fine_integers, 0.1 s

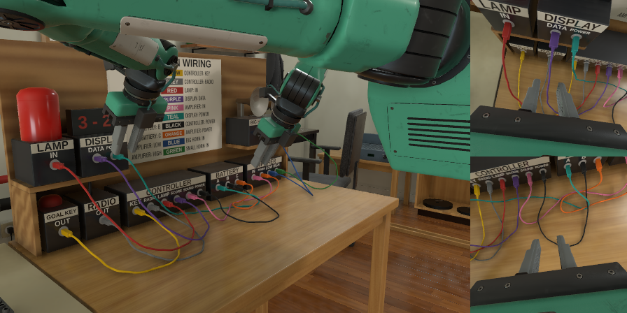R 485 -6 168, 52 1 -85, 1 -100 0, 28. L 596 304 229, 51 1 -86, 1 -100 -1, 28. Base. Camera -100 724 359, 66 -72 -19, -74 -68 0
48462,-625,16809,-30181,-116,-8537,2775,59636,30409,22928,-30204,-154,-8345,2772,0,0,0

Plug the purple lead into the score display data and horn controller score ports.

47849,-5969,18526,-30230,-141,-8641,2775,57643,30334,23171,-30167,-164,-8519,2772,3,-4,-1
